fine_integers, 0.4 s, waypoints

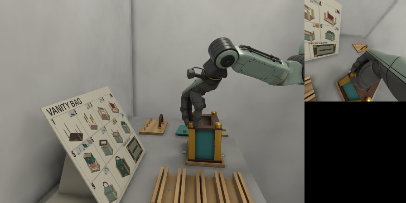R 626 200 156, 1 1 -100, 52 -85 0, 12, tips 17 40 148, 31 71 150, 8 70 149, -14 51 67. Base. Camera 616 1001 373, 18 -97 -18, -98 -18 -1
62601,19985,15593,-30203,-8451,-198,1189,1749,3959,14805,3112,7103,14977,759,7013,14895,-1426,5134,6724,0,0,0

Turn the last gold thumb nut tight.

62640,19896,15580,-31352,-2720,26,37,2209,5467,14300,2975,6463,14754,735,6489,14675,-1429,5137,6716,8,-1,-6
